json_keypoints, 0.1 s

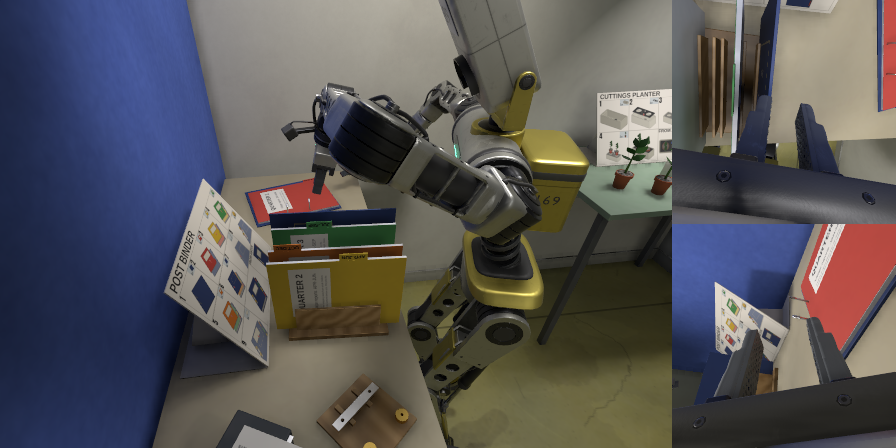R 435 -423 903, 77 63 -9, 24 -42 -88, 40. L 412 59 1116, 26 -11 -96, 14 -98 15, 23. Base. Camera 220 776 1540, 17 -79 -59, -98 -19 -2
{"right": {"points": [342.3, -498.2, 914.6, 427.8, -410.1, 929.7, 442.1, -435.4, 877.1]}, "left": {"points": [380.8, 72.8, 1231.4, 415.2, 38.5, 1119.6, 409.1, 80.4, 1113.1]}, "base": [0.0, 0.0, 0.000]}

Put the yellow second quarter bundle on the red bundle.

{"right": {"points": [316.4, -487.1, 930.1, 390.1, -389.1, 946.5, 415.7, -419.2, 901.2]}, "left": {"points": [368.1, 117.8, 1224.7, 392.4, 89.3, 1108.7, 384.8, 131.3, 1104.6]}}
